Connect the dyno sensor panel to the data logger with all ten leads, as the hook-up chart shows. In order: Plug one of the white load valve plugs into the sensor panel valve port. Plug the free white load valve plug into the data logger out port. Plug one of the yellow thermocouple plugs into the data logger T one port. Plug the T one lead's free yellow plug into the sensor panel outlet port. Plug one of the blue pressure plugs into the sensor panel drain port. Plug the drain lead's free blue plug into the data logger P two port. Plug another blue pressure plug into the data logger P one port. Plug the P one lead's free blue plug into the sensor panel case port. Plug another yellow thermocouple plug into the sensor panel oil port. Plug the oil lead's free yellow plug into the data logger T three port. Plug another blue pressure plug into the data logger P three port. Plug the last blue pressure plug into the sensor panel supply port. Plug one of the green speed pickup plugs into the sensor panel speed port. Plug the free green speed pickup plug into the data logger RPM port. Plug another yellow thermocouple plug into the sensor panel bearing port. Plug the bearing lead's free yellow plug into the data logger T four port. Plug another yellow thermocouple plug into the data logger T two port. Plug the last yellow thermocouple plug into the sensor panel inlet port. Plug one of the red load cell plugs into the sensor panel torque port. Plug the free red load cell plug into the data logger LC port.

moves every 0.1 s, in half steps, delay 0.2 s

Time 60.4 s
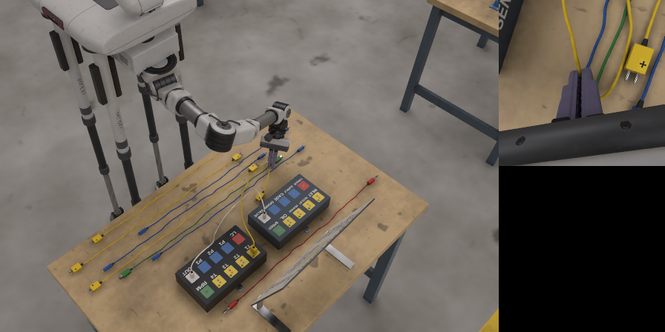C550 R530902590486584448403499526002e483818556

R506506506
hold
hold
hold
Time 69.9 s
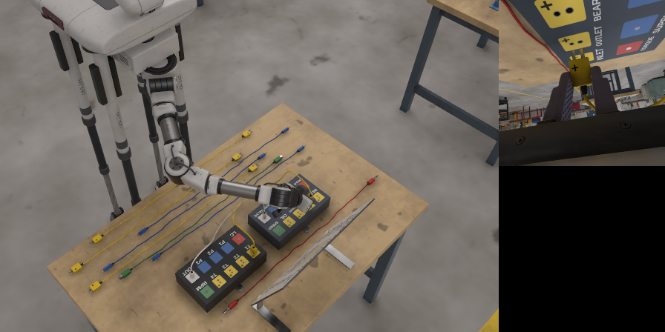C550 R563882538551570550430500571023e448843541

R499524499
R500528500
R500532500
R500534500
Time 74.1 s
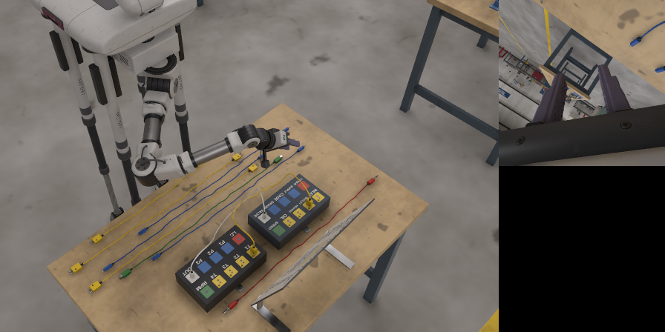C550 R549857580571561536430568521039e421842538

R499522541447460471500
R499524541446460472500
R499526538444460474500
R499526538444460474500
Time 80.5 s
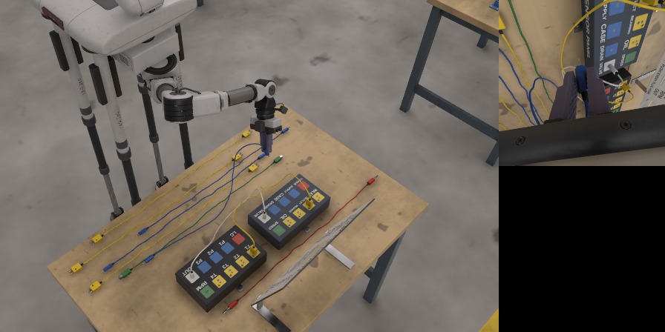C550 R524859574505587450575464445013e452780551

R510526390498452534500e463542472
R520538396499454530500e476554473
R530558406499460527500e495556479
R534570419500466523500
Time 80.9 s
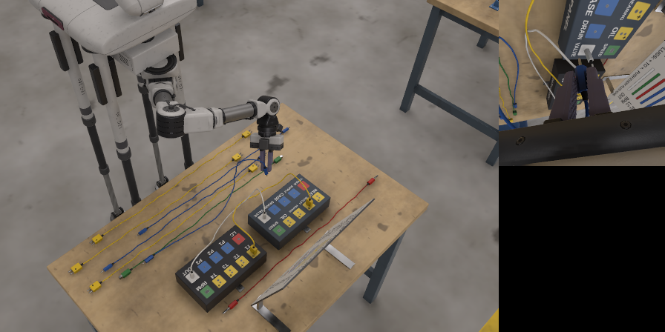C550 R523861552499582443595483473013e446790544

R532572442500476514500
R526570461499488507500
R518556481499494501500
R511542491500498500500
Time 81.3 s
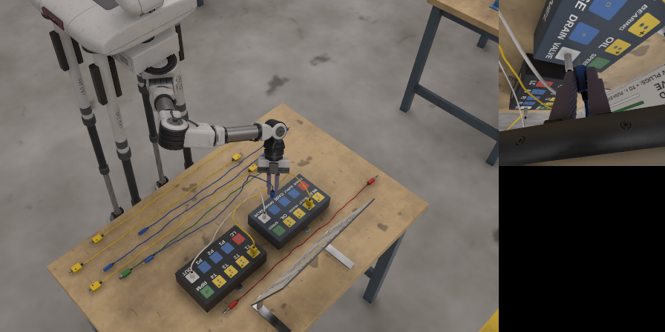C550 R529875535499582443600500497013e447800541

R503522497
hold
hold
hold
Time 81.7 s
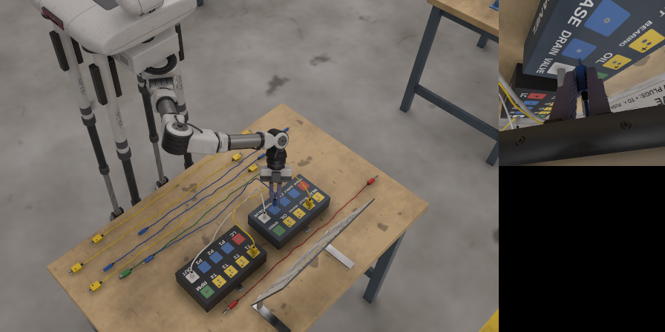C550 R531882533499582443600500498013e450804541

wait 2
R501504501
R503508500499500501500
R501512499
R501512499
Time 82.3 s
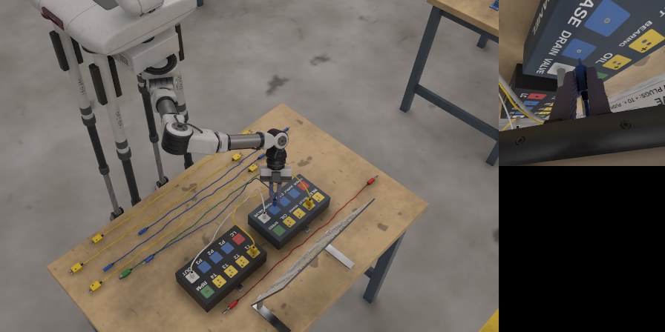C550 R531882533499582443600500498013e450805541

R500518500
R500522500
R499526501
R500528503
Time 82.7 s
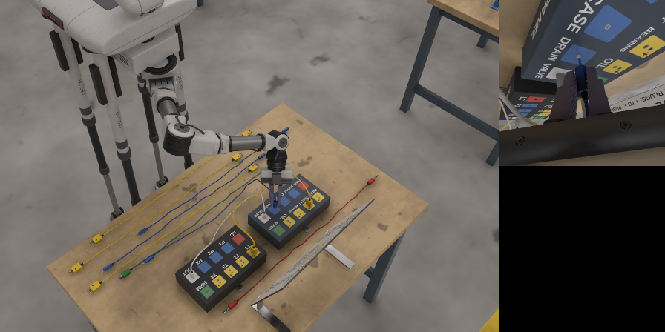C550 R531885533498582442600501498013e451806541

R500532500
R500534500
R500530500
R500524503
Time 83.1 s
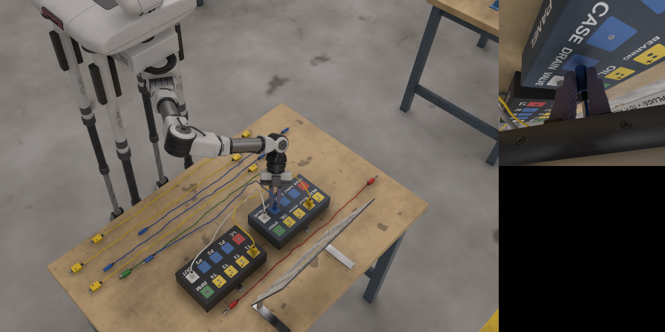C550 R531888533498581441600501498013e452808541

R500514503
R500506503
R500500503
R501496501
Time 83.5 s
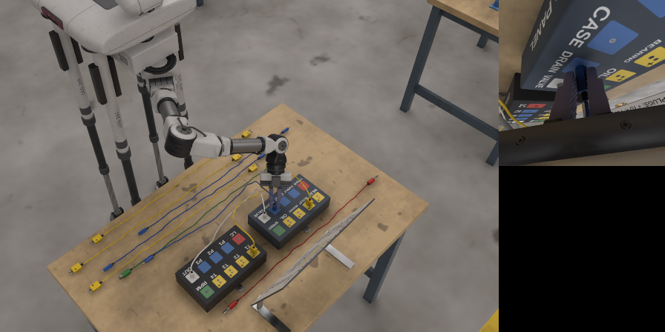C550 R531889533498580440600501498013e452808541

R500494503
hold
hold
R500500500
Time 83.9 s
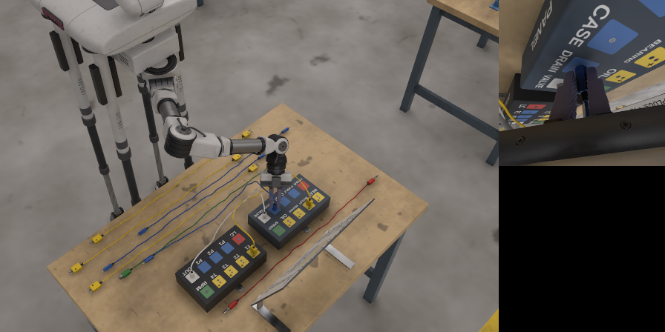C550 R531889533498582442600501498013e452808541

hold
hold
hold
R500500500500500500517
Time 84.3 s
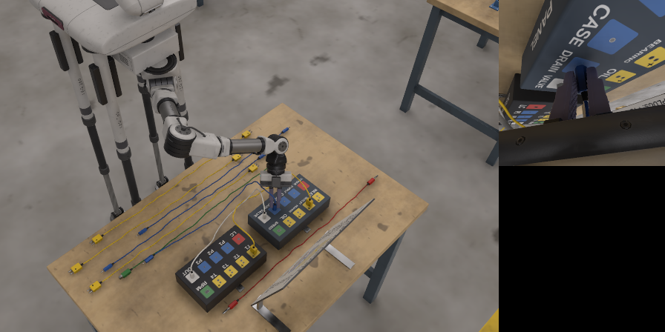C550 R531889533498582442600501498013e452808541

hold
hold
hold
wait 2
R500494503
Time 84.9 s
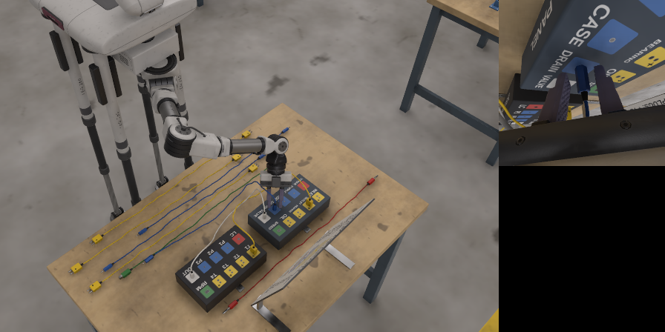C550 R531889533498582442600501498030e452808541

R500478511
R500458520
R499438527
R498424534
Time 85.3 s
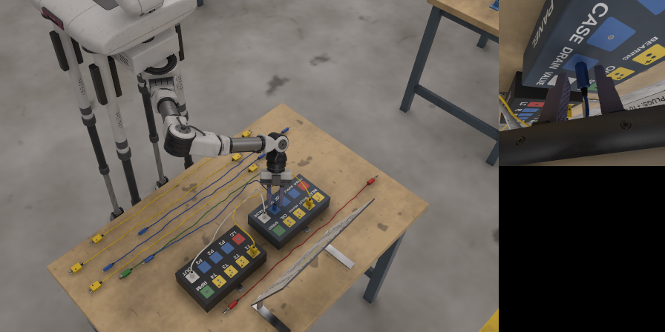C550 R531886534498582442600501498030e452807541

R498404540
R488392538500502500497
R465386522500506497500
R441394501498518493500e435446507
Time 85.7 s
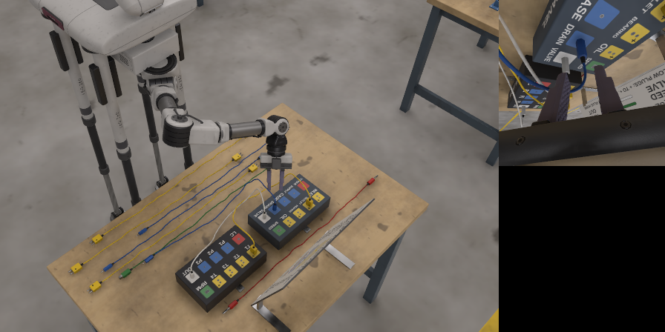C550 R531869541499582442600501498030e451798543

R423414481497536483500
R416440471494552475500
R415460464493562470500
R419474463494564469500
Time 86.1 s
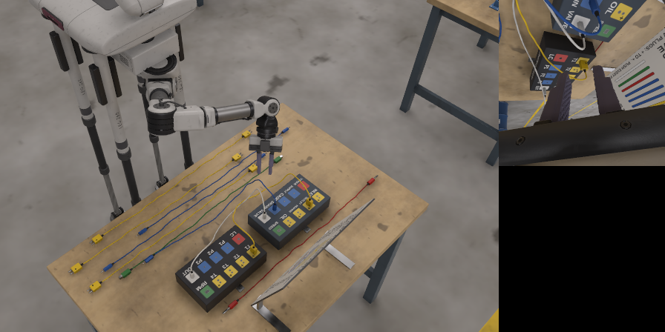C550 R521851542497581442599495487027e440787544

R422482463491564469500
R425490463490564468500
R427494466487566468500
R432498467487564468500e449508501
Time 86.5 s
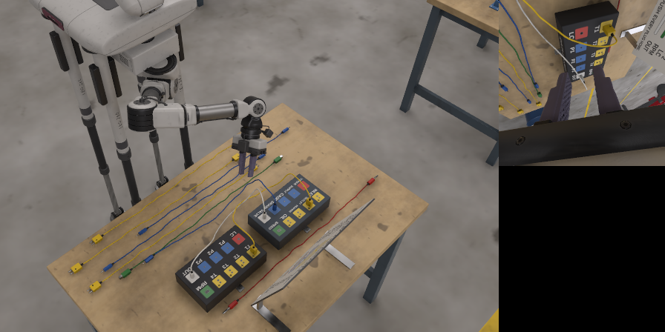C550 R502845534488579440577470444027e425784545

R434502467484564468500
R436506468483564466500
R437508470481564468500
R437510470480562466500
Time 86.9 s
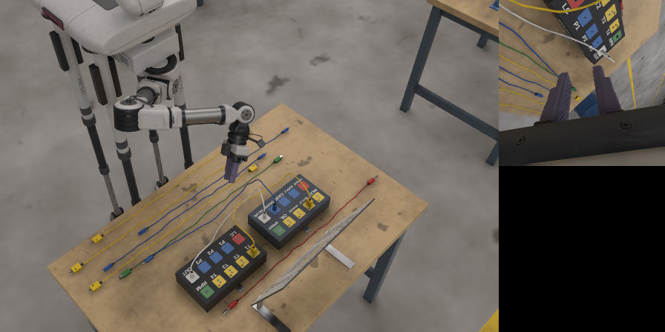C550 R489844527479577440537449422027e414785545

R440512470478562468500
R440516470477560466500
R442518471476560468500e465524499
R442520471474560466500
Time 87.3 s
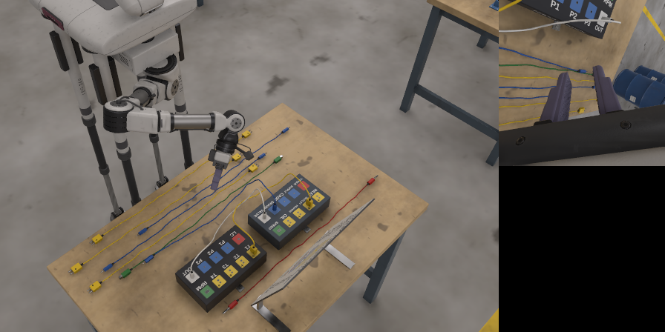C550 R476847521471574440489435425027e406786546

R443522473473560468500
R444526471471560466500
R446528472468558466500e473516505
R446530472468556466500e476502510
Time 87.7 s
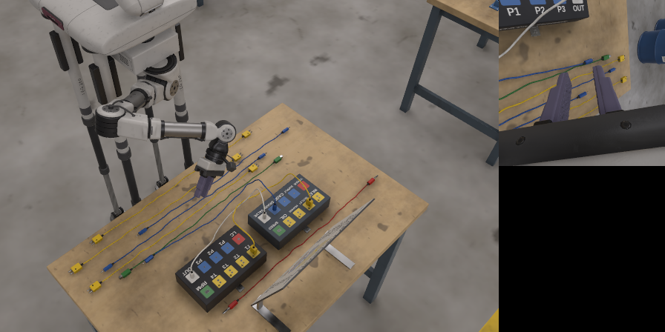C550 R466850516464572440451431447027e398791546

R444532474467556468500e476506507
R446536472466556467500e476524502
R446542472464556468500e482514502
R446546472464554468500e486514503
